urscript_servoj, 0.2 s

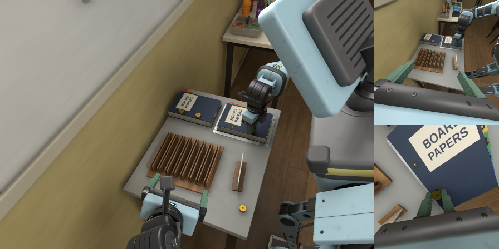R joints 65 55 -60 136 -117 99 94, 330 -226 52, 0 1 -100, -38 -93 -1, 24. L joints 63 59 -10 115 -64 82 -46, 437 249 333, 16 -83 -54, -98 -6 -20, 110. Torso joints 435. Base. Camera 282 510 900, 28 -60 -75, -93 -36 -6
servoj([1.1400, 0.9575, -1.0554, 2.3726, -2.0346, 1.7289, 1.6364]) # right
rq_move(200) # right
servoj([1.1017, 1.0383, -0.1752, 2.0114, -1.1175, 1.4363, -0.8070]) # left
rq_move(0) # left
set_torso([0.435])
set_base([0.000, 0.000, 0.0000])

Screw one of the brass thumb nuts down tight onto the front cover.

servoj([1.0760, 0.9358, -0.9793, 2.3679, -2.0489, 1.7674, 2.1224]) # right
rq_move(209) # right
servoj([1.1015, 1.0373, -0.1766, 2.0107, -1.1188, 1.4361, -0.8073]) # left
